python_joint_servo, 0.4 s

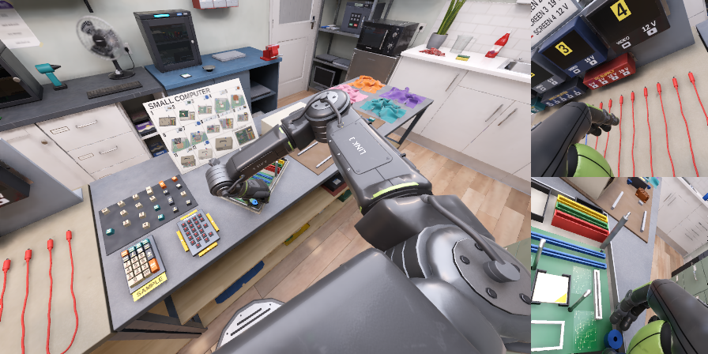R joints 94 23 -119 104 -103 98 -14, 429 -176 38, 0 0 -100, 11 -99 0, 27, tips 15 26 124, 24 68 125, 6 68 125, -10 40 66, -21 39 60. L joints -11 66 40 129 55 -104 48, 349 470 219, 0 0 -100, -82 -57 1, 96, tips 15 12 123, 21 -106 124, 4 -106 125, -13 -107 122, -28 -104 102. Torso joints 464. Base. Head -28 48. Camera 92 -35 571, 59 -32 -74, -47 -88 0
right.servo_j([1.638, 0.401, -2.085, 1.807, -1.794, 1.704, -0.244])
right.gripper.move(0.027)
right.move_thumb(0.015, 0.026, 0.124)
right.move_index(0.024, 0.068, 0.125)
right.move_middle(0.006, 0.068, 0.125)
right.move_ring(-0.010, 0.040, 0.066)
right.move_little(-0.021, 0.039, 0.060)
left.servo_j([-0.198, 1.160, 0.703, 2.253, 0.954, -1.812, 0.834])
left.gripper.move(0.096)
left.move_thumb(0.015, 0.012, 0.123)
left.move_index(0.021, -0.106, 0.124)
left.move_middle(0.004, -0.106, 0.125)
left.move_ring(-0.013, -0.107, 0.122)
left.move_little(-0.028, -0.104, 0.102)
torso.move(0.464)
base.move(0.000, 0.000, 0.000)
head.move(-0.490, 0.837)

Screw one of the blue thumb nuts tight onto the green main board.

right.servo_j([1.731, 0.560, -2.240, 2.114, -2.289, 1.428, -0.763])
right.gripper.move(0.028)
right.move_thumb(0.015, 0.025, 0.124)
right.move_middle(0.007, 0.068, 0.125)
left.servo_j([-0.197, 1.161, 0.703, 2.252, 0.955, -1.812, 0.835])
